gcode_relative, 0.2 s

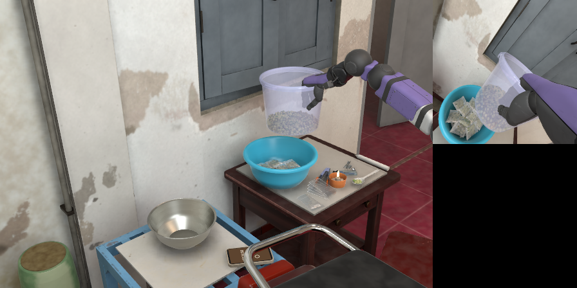R 599 -43 276, 23 1 -97, 97 1 23, 0, tips 16 43 121, 20 58 122, 5 53 122, -13 52 119, -28 64 107. Base. Camera -362 1068 900, 70 -54 -46, -63 -78 -4

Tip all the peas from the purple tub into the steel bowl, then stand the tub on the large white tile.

M100 (base) 1.0 46.8 -0.1
